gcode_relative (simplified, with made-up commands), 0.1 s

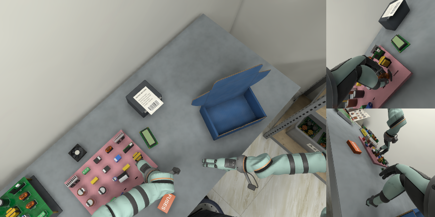R 352 -162 58, 22 26 -94, 60 72 34, 67, tips 12 -1 105, 18 79 105, 4 79 105. L 476 85 64, -4 11 -99, -97 -24 1, 10, tips 13 -27 104, 18 -49 105, 4 -50 105. Base. Camera 346 69 1096, 29 -16 -94, -50 -86 0

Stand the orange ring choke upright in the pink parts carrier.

T1 G91 G1 X0.0 Y0.0 Z0.0 A0.0 B0.0 C0.0 S67.4
T2 G91 G1 X1.2 Y-1.8 Z-0.5 A4.4 B1.3 C0.2 S0.0
